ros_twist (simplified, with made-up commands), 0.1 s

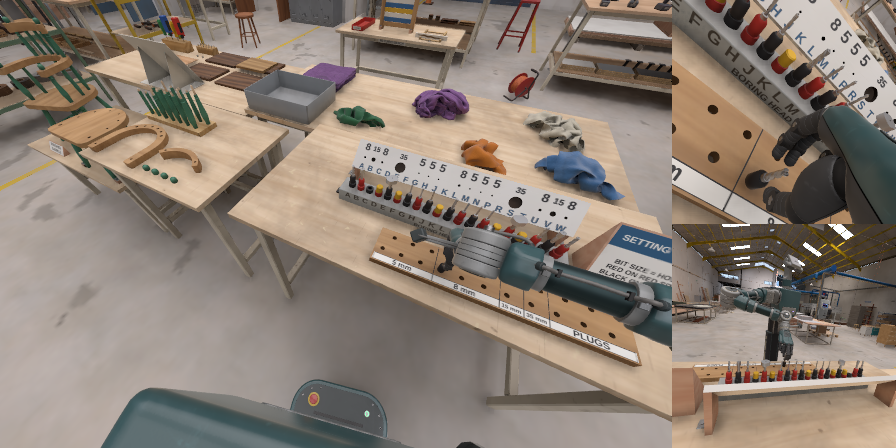R 478 -205 80, -1 -9 -100, 97 -22 1, 29, tips 15 25 124, 24 69 125, 6 69 125, -10 40 66, -22 39 59. Base. Camera 126 12 616, 60 13 -79, 22 -98 0

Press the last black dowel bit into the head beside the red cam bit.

twist: {linear: {x: 0.006, y: -0.001, z: -0.091}, angular: {x: 0.00, y: 0.00, z: 0.00}}
gripper: {position: 0.022}
thumb: {thumb_x: 0.000, thumb_y: 0.012, thumb_z: 0.000}
index: {index_x: 0.000, index_y: -0.010, index_z: 0.000}
middle: {middle_x: 0.000, middle_y: -0.009, middle_z: 0.000}
ring: {ring_x: 0.000, ring_y: 0.000, ring_z: 0.000}
little: {little_x: 0.000, little_y: 0.000, little_z: 0.000}
cmd_vel: {linear: {x: 0.000, y: 0.000}, angular: {z: 0.00}}
